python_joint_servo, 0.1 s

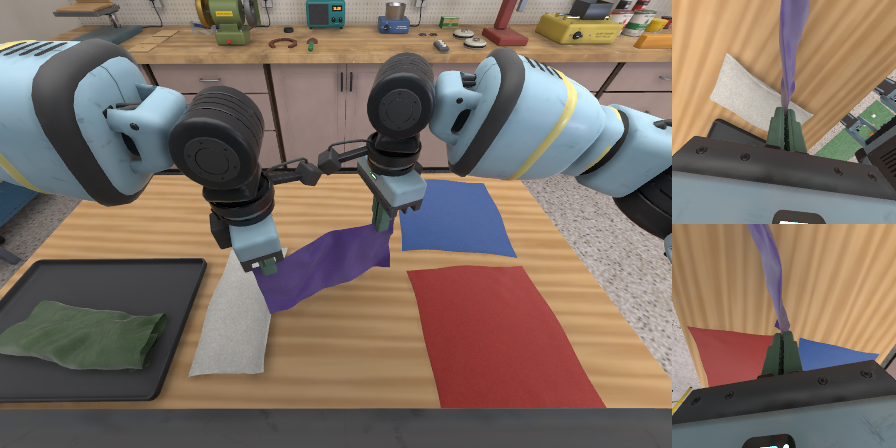R joints 113 24 -82 101 92 -99 -34, 465 -76 1025, 0 -1 -100, 93 36 -1, 3. L joints 131 32 -101 121 103 -81 18, 383 102 1022, -1 0 -100, -93 -37 1, 3. Torso joints 445. Base. Head 0 49. Camera 170 0 1355, 66 0 -75, 0 -100 0
right.servo_j([1.971, 0.425, -1.431, 1.763, 1.610, -1.726, -0.598])
right.gripper.move(0.003)
left.servo_j([2.285, 0.563, -1.768, 2.112, 1.806, -1.412, 0.306])
left.gripper.move(0.003)
torso.move(0.445)
base.move(0.000, 0.000, 0.000)
head.move(-0.001, 0.849)

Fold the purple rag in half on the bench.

right.servo_j([1.974, 0.369, -1.427, 1.690, 1.600, -1.732, -0.782])
right.gripper.move(0.006)
left.servo_j([2.306, 0.583, -1.768, 2.178, 1.816, -1.403, 0.515])
left.gripper.move(0.006)
